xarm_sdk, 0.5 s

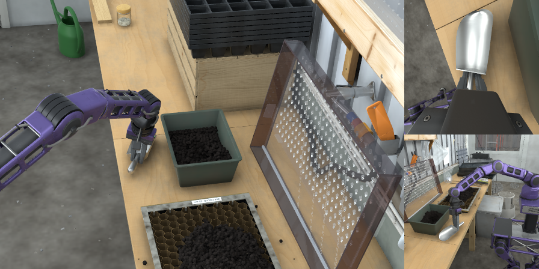R 521 461 23, -10 23 -97, 90 -40 -18, 17. Camera 337 -1166 1320, 19 78 -59, 98 -21 3
arm.set_servo_cartesian([520.8, 461.0, 22.8, -169.2, -9.8, 64.3])
arm.set_gripper_position(178)

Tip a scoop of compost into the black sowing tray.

arm.set_gripper_position(423)
